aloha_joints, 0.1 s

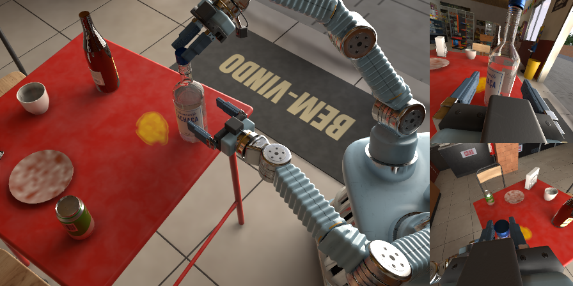R joints -22 29 -16 35 15 63 -29, 680 -134 302, 76 46 -47, 52 -85 0, 34. L joints 24 47 73 100 26 -16 -84, 639 -80 128, 69 -73 0, -73 -69 0, 94. Torso joints 236. Camera 608 662 1000, 1 -60 -80, -100 5 -5
[0.425, 0.828, 1.267, 1.743, 0.459, -0.285, -1.464, 1.00, -0.392, 0.515, -0.273, 0.605, 0.263, 1.105, -0.501, 0.36, 0.236]

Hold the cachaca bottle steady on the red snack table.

[0.426, 0.822, 1.267, 1.745, 0.461, -0.285, -1.461, 1.00, -0.396, 0.510, -0.274, 0.617, 0.260, 1.098, -0.501, 0.00, 0.236]
